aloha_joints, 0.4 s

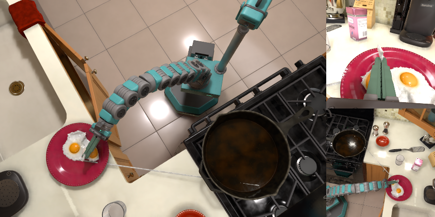R joints 30 13 5 4 17 17 158, 726 -444 1065, 91 -35 -24, -36 -93 0, 0. Torso joints 211. Camera 714 -115 2110, -23 -5 -97, -20 98 0
[0.529, 0.221, 0.087, 0.075, 0.292, 0.301, 2.753, 0.00, 0.211]

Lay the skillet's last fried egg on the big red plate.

[0.656, 0.266, 0.015, 0.035, 0.376, 0.307, 2.809, 0.05, 0.211]
